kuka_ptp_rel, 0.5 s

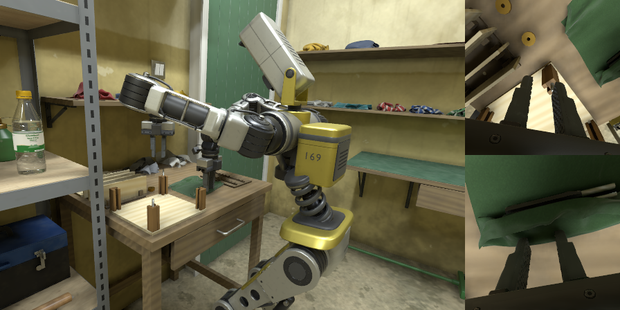R joints 104 4 -113 103 -79 65 86, 342 43 828, -1 1 -100, 14 -99 -1, 30. L joints 113 37 -107 91 -72 87 1, 477 178 957, 0 0 -100, -76 -65 0, 24. Torso joints 331. Base. Camera -298 791 1182, 57 -79 -22, -80 -59 6

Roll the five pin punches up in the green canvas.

R: PTP_REL {A1 -0.67, A2 -0.32, A3 0.19, A4 -3.31, A5 0.73, A6 0.77, A7 -2.92}
